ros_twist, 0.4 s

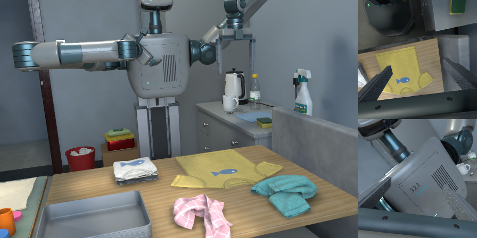R 204 -62 451, -91 42 -3, 31 61 -73, 128. L 373 276 352, 0 0 -100, 0 100 0, 128. Base. Camera 1679 -246 478, -95 20 -23, 21 98 -5

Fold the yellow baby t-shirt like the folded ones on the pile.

right_twist: {linear: {x: 0.215, y: 0.143, z: 0.043}, angular: {x: -0.79, y: 1.42, z: -0.70}}
right_gripper: {position: 0.128}
left_twist: {linear: {x: 0.000, y: 0.000, z: 0.000}, angular: {x: 0.00, y: 0.00, z: 0.00}}
left_gripper: {position: 0.128}
cmd_vel: {linear: {x: 0.000, y: 0.000}, angular: {z: 0.000}}
